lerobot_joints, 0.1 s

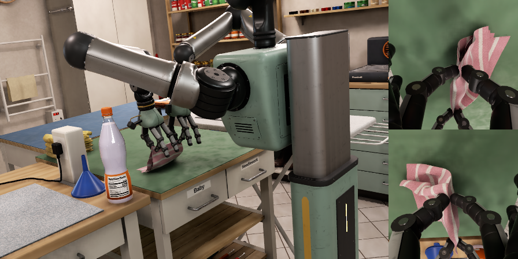R joints 126 14 -117 113 -52 24 11, 451 6 954, 0 12 -99, -100 0 0, 0, tips 0 -14 146, 23 80 144, 0 3 148, -23 80 144. L joints 120 36 -111 122 -68 19 -5, 448 121 953, 0 -12 -99, 100 -1 0, 0, tips 0 19 144, 23 -78 145, 0 1 145, -23 -77 145. Torso joints 664. Base. Camera -626 1034 1347, 67 -70 -24, -73 -67 -10
{"right_j1.pos": 125.9, "right_j2.pos": 13.7, "right_j3.pos": -117.4, "right_j4.pos": 112.6, "right_j5.pos": -52.4, "right_j6.pos": 24.0, "right_j7.pos": 10.6, "right_grip.pos": 0, "right_thumb_x.pos": 0.0, "right_thumb_y.pos": -13.7, "right_thumb_z.pos": 145.9, "right_index_x.pos": 23.0, "right_index_y.pos": 80.1, "right_index_z.pos": 143.8, "right_middle_x.pos": 0.0, "right_middle_y.pos": 3.0, "right_middle_z.pos": 147.6, "right_ring_x.pos": -23.0, "right_ring_y.pos": 79.9, "right_ring_z.pos": 143.9, "left_j1.pos": 120.0, "left_j2.pos": 36.4, "left_j3.pos": -111.3, "left_j4.pos": 121.7, "left_j5.pos": -67.8, "left_j6.pos": 19.3, "left_j7.pos": -5.1, "left_grip.pos": 0, "left_thumb_x.pos": 0.0, "left_thumb_y.pos": 18.6, "left_thumb_z.pos": 143.7, "left_index_x.pos": 23.0, "left_index_y.pos": -77.5, "left_index_z.pos": 145.1, "left_middle_x.pos": 0.0, "left_middle_y.pos": 0.7, "left_middle_z.pos": 145.0, "left_ring_x.pos": -23.0, "left_ring_y.pos": -77.1, "left_ring_z.pos": 145.3, "t1.pos": 663.8, "forward.pos": 0.0, "left.pos": 0.0, "turn_left.pos": 0.0}

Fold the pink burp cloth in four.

{"right_j1.pos": 124.6, "right_j2.pos": 13.8, "right_j3.pos": -117.0, "right_j4.pos": 115.7, "right_j5.pos": -52.0, "right_j6.pos": 21.1, "right_j7.pos": 12.9, "right_grip.pos": 0, "right_thumb_x.pos": 0.0, "right_thumb_y.pos": -5.4, "right_thumb_z.pos": 142.9, "right_index_x.pos": 23.0, "right_index_y.pos": 80.2, "right_index_z.pos": 143.8, "right_middle_x.pos": 0.0, "right_middle_y.pos": -8.5, "right_middle_z.pos": 142.2, "right_ring_x.pos": -23.0, "right_ring_y.pos": 80.0, "right_ring_z.pos": 143.8, "left_j1.pos": 118.8, "left_j2.pos": 37.3, "left_j3.pos": -111.3, "left_j4.pos": 125.2, "left_j5.pos": -67.1, "left_j6.pos": 17.0, "left_j7.pos": -2.7, "left_grip.pos": 0, "left_thumb_x.pos": 0.0, "left_thumb_y.pos": 7.7, "left_thumb_z.pos": 139.7, "left_index_x.pos": 23.0, "left_index_y.pos": -77.7, "left_index_z.pos": 144.7, "left_middle_x.pos": 0.0, "left_middle_y.pos": 16.6, "left_middle_z.pos": 136.0, "left_ring_x.pos": -23.0, "left_ring_y.pos": -77.7, "left_ring_z.pos": 145.3, "t1.pos": 663.7, "forward.pos": 0.1, "left.pos": 0.0, "turn_left.pos": 0.0}
